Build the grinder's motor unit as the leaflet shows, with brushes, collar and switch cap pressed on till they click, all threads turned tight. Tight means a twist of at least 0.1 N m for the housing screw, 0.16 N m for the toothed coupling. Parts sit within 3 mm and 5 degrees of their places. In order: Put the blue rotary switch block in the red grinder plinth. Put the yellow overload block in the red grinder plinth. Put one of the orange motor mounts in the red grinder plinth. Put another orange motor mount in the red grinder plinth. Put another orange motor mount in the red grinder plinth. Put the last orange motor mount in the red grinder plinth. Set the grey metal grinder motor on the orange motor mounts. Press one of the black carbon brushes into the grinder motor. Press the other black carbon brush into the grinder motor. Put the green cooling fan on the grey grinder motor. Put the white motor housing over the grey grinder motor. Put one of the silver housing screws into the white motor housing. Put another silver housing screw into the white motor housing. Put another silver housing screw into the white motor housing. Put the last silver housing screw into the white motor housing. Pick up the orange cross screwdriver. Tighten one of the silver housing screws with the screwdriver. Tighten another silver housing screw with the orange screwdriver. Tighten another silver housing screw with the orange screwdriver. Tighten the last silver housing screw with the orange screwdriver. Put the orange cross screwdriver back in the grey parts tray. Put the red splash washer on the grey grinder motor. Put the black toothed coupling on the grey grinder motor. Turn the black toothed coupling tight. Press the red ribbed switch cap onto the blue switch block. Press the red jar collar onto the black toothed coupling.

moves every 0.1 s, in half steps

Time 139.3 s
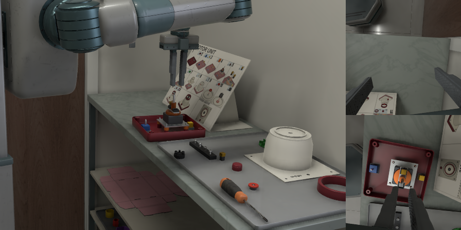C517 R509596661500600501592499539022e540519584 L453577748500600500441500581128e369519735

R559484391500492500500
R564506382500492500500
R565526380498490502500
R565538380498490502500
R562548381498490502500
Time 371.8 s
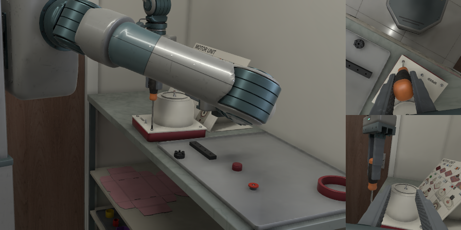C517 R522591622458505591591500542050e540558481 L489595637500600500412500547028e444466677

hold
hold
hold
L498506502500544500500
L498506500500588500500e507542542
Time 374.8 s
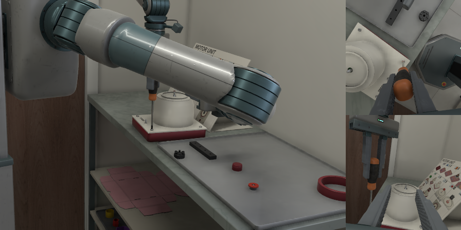C517 R522591622458505591591500542050e540558481 L488594637500600500460500408028e444505706

L494486499500404500500e500474488
L494492497500370500500e501468486
L496496497500356500500e501468486
L501498496500350500500
L500498498500348500500e504468480
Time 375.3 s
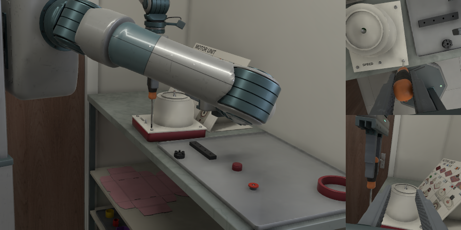C517 R522591622458505591591500542050e539558481 L488593636500600500545500411028e444499704

L500498498500346500500
L498498500500346500500e500462480
L500498498500346500500
L500498500500346500500e500460476
L500496500500346500500
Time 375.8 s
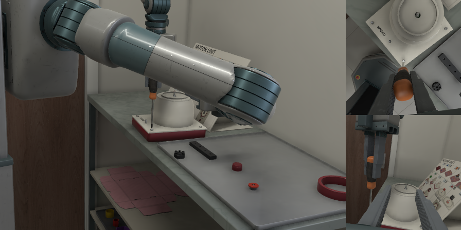C517 R522591622458505591591500542050e540558481 L489593636500600500600500494028e444491700

L502498500500348500500e499458473
L500498500500348500500
L500498502500348500500e500454467
L499498504500346500500
L499496504500346500500e499450461
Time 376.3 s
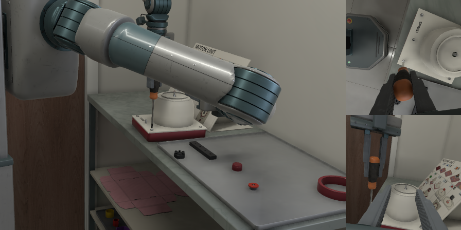C517 R522591622458505591591500542050e540558481 L489593636500600500556500583028e444482694

L499498504500346500500
L499498504500346500500e499448451
L497498504500346500500
L495498503500346500500
L495496503500346500500e499446437
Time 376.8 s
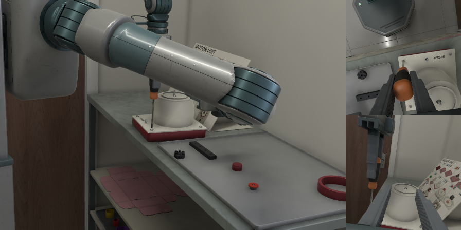C517 R522591622458505591591500542050e540558481 L489593637500600500456500590028e443472684

L495498503500354500500
L493506503500388498500
L494514501500428498500e511492474
L494514501
L495510503
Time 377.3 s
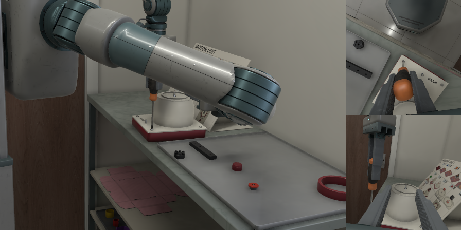C517 R522591622458505591591500542050e540558481 L489595637501600500412501548028e444465675

hold
hold
hold
hold
L500506498502544502500
L498506498502590500500e508542544
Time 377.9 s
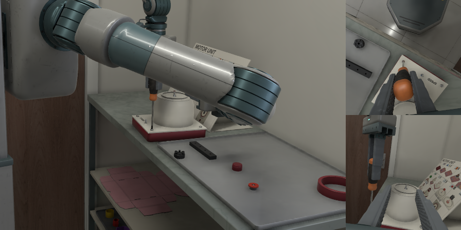C517 R522591622458505591591500542050e540558482 L489595637501600500413501550028e444466676

L498506500500626500500e507556560
L498506502498640500500
L498506502498646500500e505564564
L496506497500648500500
L496506497500648500500
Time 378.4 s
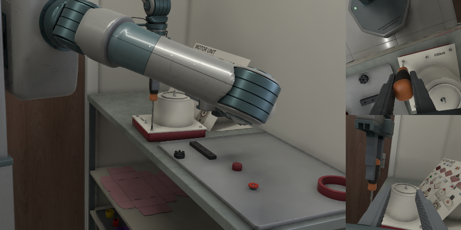C517 R522591622458505591591500542050e540558482 L489595637501600500485500599028e444476688

L496506497500648500500e508560544
L494506499500648500500
L494506499500650500500e505554538
L494506499500650500500
L496504499500650502500e506552534
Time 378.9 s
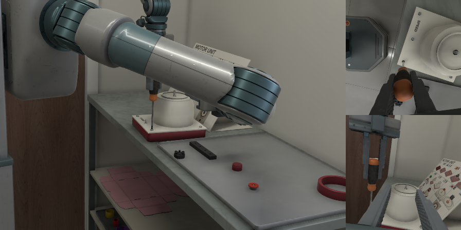C517 R522591622458505591591500542050e540558481 L489595636501600500575499567028e445485695

L494504501500648500500
L494504501500648500500e503548529
L494504501500648500500
L493504503500650500500e502544525
L493504503500650500500
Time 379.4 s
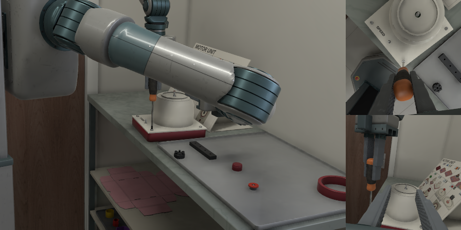C517 R522591622458505591591500542050e540558481 L488595636500600500597500474028e445493700

L493504503500650500500e500542522
L493504503500650500500
L495504505500648500500e501540518
L495504505500648500500
L499504504500648502500e501536516
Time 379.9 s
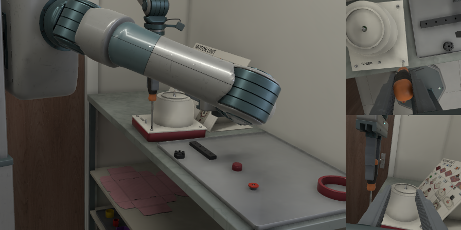C517 R522591622458505591591500542050e540558481 L488595636501600500531500405028e445500704

L497504506500650500500
L497502506500640500500
L497494504500590500500
L496488501500528500500e498498502
L496486499500456500500e499480492
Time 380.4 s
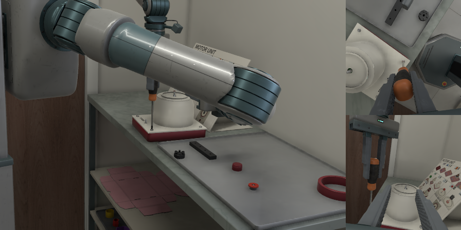C517 R522591622458505591591500542050e540558481 L488595637500600500457500410028e444504706

L494488499500404500500e498470487
L494492497500370500500e501470486
L499494496500356500500e501470486
L498496498500350500500
L498498498500348500500e501466482
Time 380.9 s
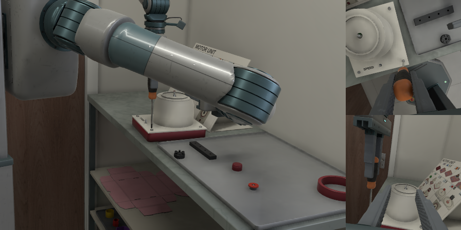C517 R522591622458505591591500542050e540558481 L488593636500600500535500406028e444498704

L498498498500346500500
L500498498500346500500e502462478
L500498498500346500500
L500498498500346500500e503460474
L500498500500346500500
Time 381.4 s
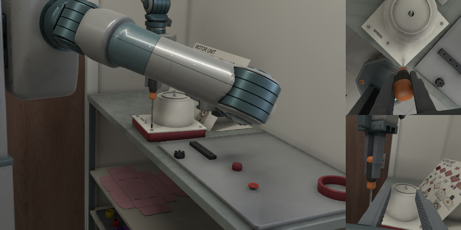C517 R522591622458505591591500542050e540558481 L488593636500600500599500483028e444491700

L502498502500346500500e499456471
L500498502500346500500
L502498502500348500500e498452465
L500496502500348500500
L499498504500346500500
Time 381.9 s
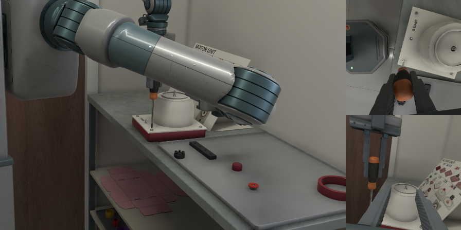C517 R522591622458505591591500542050e540558481 L489593636500600500565500576028e444481693

L497498504500346500500e500450455
L497498504500346500500
L497498504500348500500e500444443
L497496504500346500500
L497496504500346500500
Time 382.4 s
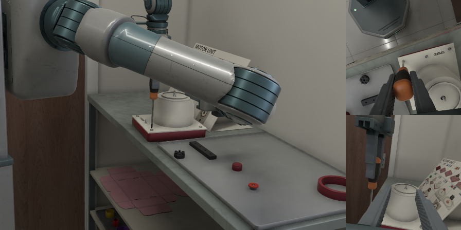C517 R522591622458505591591500542050e540558481 L489593637500600500467500594028e444471683

L495498503500352500500e500450431
L495508503500388500500e507470448
L493516503500428498500e512492470
hold
L496510501
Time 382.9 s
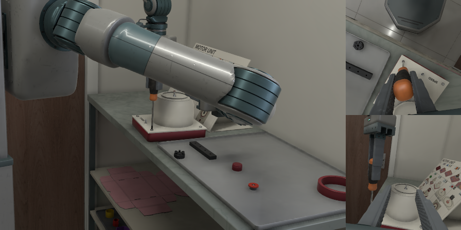C517 R522591622458505591591500542050e540558481 L489595637500600500413500550028e444465674

hold
hold
hold
hold
L496506499500546500500e507542548
L498506500500590500500
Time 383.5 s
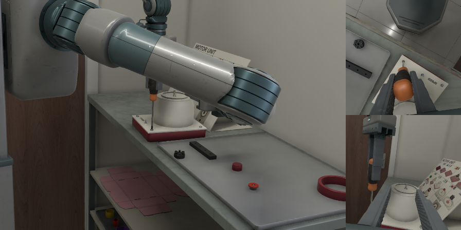C517 R522591622458505591591500542050e540558482 L489595637501600500414500551028e444465675

L498506500500626500500
L500506502498640502500e504572578
L498506498500646502500
L496506497500648500500
L496506497500648500500e507560548
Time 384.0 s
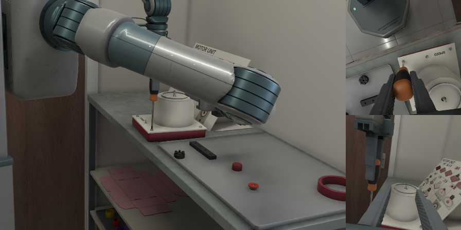C517 R522591622458505591591500542050e540558481 L489595636500600500486500599028e445477688

L494506499500648500500
L496504497500648502500
L494504499500648500500e505556538
L496504499500650502500
L493504503498650500500e500550533
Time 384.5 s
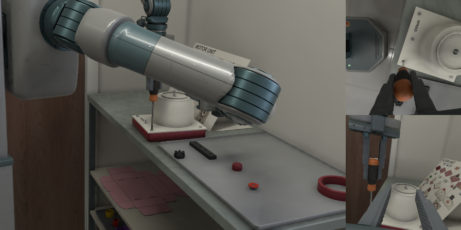C517 R522591622458505591591500542050e540558481 L489595636500600501575499566028e445486696

L492504501500650500500
L493504503498648500500
L494504501500648500500e504546523
L493504503500650500500
L493504503500650500500e500540522
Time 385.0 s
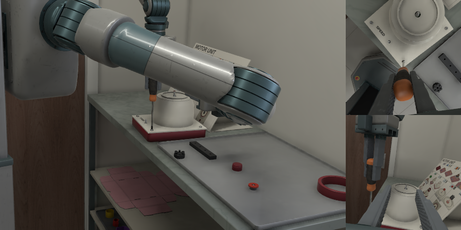C517 R522591622458505591591500542050e540558481 L488595636500600500597500474028e445494701

L498498500500468500500
hold
hold
hold
hold
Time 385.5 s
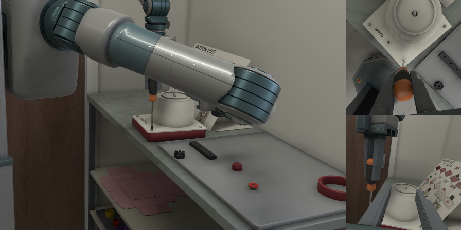C517 R522591622458505591591500542050e540558481 L489595636500600500598500482028e445494701

hold
L497498504498502500500
L497494504498508500500
L498488500500510500500
L498482500
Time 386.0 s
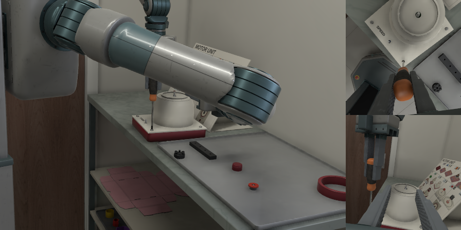C517 R522591622458505591591500542050e540558481 L489595636500600500599500484028e445494701

L496484497
L496488499
L496494499500502500500
hold
hold
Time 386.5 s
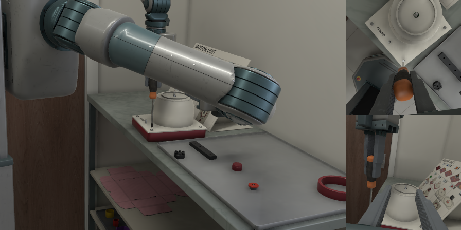C517 R522591622458505591591500542050e540558481 L489593636500600500598500481028e445493701

hold
L506480501500498498500e494486499
L518462503500492498500e495480493
L546456506500484498500e505482485
L572464505500474500500e520494477
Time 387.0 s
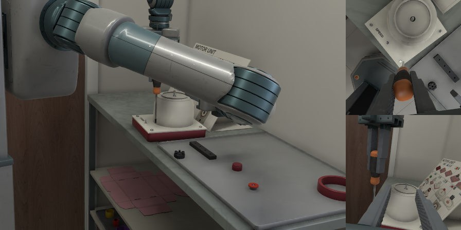C517 R522591622458505591591500542050e540558481 L493588636500600500599500486028e444490700

L602478498498466500500e544506459
L621488484498458500500
L624494456500454498500
L617496436500454498500
L594496422500456498500e575510404
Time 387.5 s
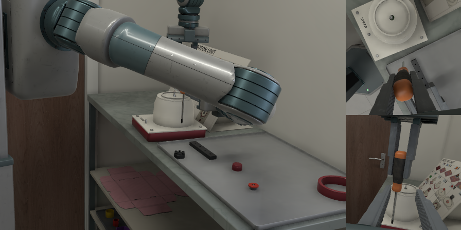C517 R522591622458505591591500542050e540558481 L516586630499600500599501515028e456492688

L571496422500456498500
L543498443500436498500
L520498467500412498500e517480452
L504498491498390498500e504470466
L496496499498380498500e498464469
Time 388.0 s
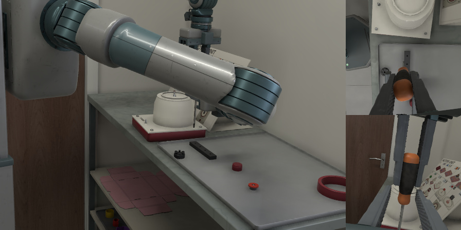C517 R522591622458505591591500542050e540558482 L523586621500600500578500563028e463490675

L496496501498376500500
L496498497500374500500e499466463
L498498498500374500500e497464459
L498498500500374500500
L497498504498374500500e495464458
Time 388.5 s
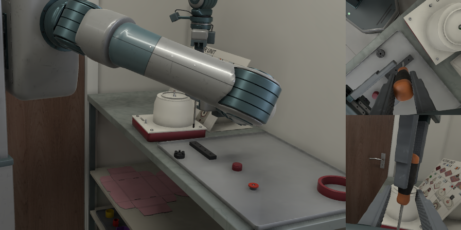C517 R522591622458505591591500542050e540558481 L523586621501600500504500600028e462482668

L497496504498380500500e498480475
L498496502500412500500
L496498499500450500500
L496498499
hold
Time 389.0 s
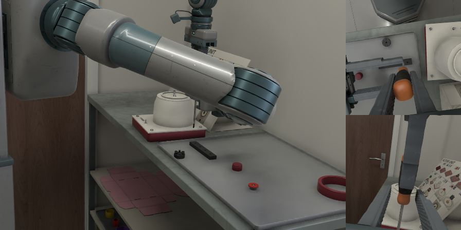C517 R522591622458505591591500542050e540558481 L523586621500600500458500591028e461479664

hold
hold
R496498499500500500460
R496498499500500500460
R496498499500500500467
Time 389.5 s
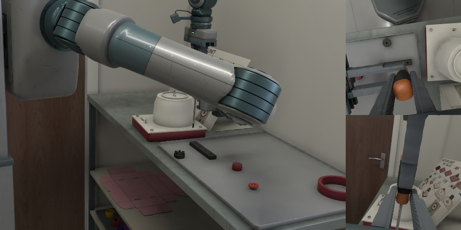C517 R523591622458505591591500542027e540558481 L523586621500600500458500591028e461479665

hold
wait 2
L499498504500498498527
L498498502
R496498501
hold
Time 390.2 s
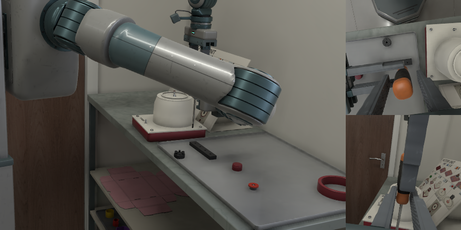C517 R522591622458505591591500542027e539558481 L523586621501600500457501590055e461478665

hold
hold
L496486501
L496474501
L496454501
L496442499
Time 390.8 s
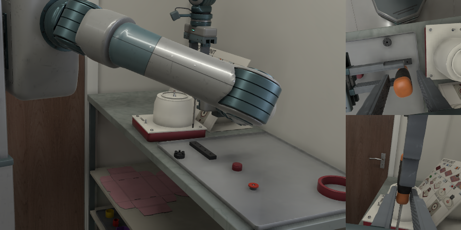C517 R522591622458505591591500542027e540558482 L523583621501600500457501590055e460477665

L496432499
R496496497 L496430499
R502494480496500497500 L496430501
R510494459491500494500 L491432504
R516504434479500490500 L476444518e473474513
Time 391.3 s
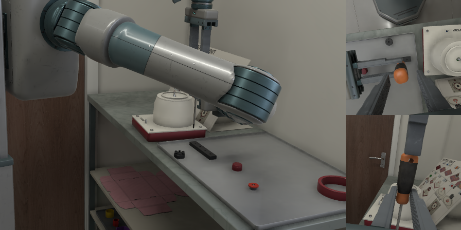C517 R523591619458507591591500542027e539557479 L523570621501600500457501590055e456472666

R521516416468500484500 L457456535e462472530
R526528405459500480500 L432466561500498500500e442466552
R526534401455500478500 L410476579500494500500e426468570
R526538401453500477500 L398482593500492500500e412468579
R529540400453500477500 L393488598500492500500e408474583
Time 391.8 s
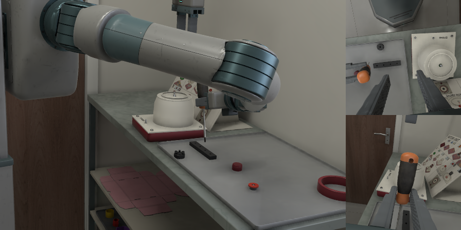C517 R528596602461534585591499542027e533542468 L511564632501600500455501589055e443465676

R529542398453500477500 L392492600500492502500e402478582
R531542396453500479500 L391494598500494502500e400484579
R531544396451500479500 L391496598500494502500e396490577
R531544396451500477500 L391498598502492502500
R532544394451500477500 L390498600502492500500
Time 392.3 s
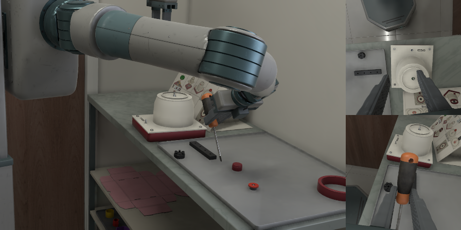C517 R534605581468564570591500542027e526536458 L490562652501600500451501587055e422461692

R532544394451500477500 L389500598500492502500e385520583
R532544394451500477500 L390500600500492500500e382538590
R532544394451500477500 L391504598500492502500e378548587
R532544394451498477500 L390506600e376564589
R532544394451498477500 L391508598502494502500e373572582
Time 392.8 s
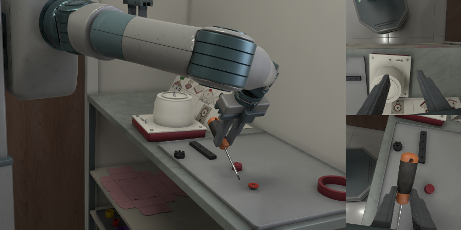C517 R540614560479587545591500542027e521536454 L469563671501600499446501584055e397468710

R532544394451498477500 L391508598502492500500e371590582
R530544394451498477500 L391510598502492500500
R529544396453498477500 L391514598502492500500e367600561
R529546398453498477500 L395518597502492502500e371600550
R525550407459500480500 L407524585
